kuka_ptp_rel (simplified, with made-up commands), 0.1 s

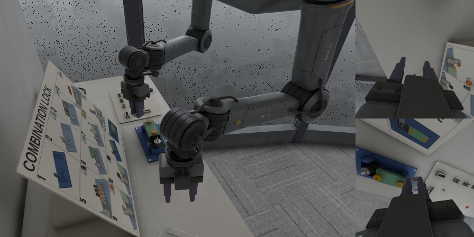R joints -5 6 -30 106 13 -99 -13, 354 -97 78, 0 -1 -100, 52 -85 1, 18. L joints -14 3 3 114 18 -101 52, 347 300 90, 0 0 -100, 95 -32 0, 49. Torso joints 562. Base. Camera 495 633 595, -31 -74 -60, -93 37 2

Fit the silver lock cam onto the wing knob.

R: PTP_REL {A1 2.13, A2 -0.43, A3 -4.32, A4 -1.89, A5 2.47, A6 -0.07, A7 7.04}
R: GRIP(12.5)
